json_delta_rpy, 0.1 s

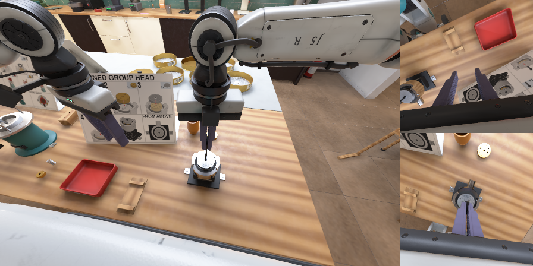R 369 33 197, 0 0 -100, 20 -98 0, 4. L 338 296 204, 0 0 -100, 25 97 0, 44. Base. Head 10 50. Camera 146 13 514, 63 11 -77, 17 -98 0

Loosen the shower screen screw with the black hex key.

{"right": {"position": {"x": -0.1, "y": 0.9, "z": 0.0}, "rotation": {"roll": 0.3, "pitch": 0.0, "yaw": 9.5}, "grip": 0.00}}
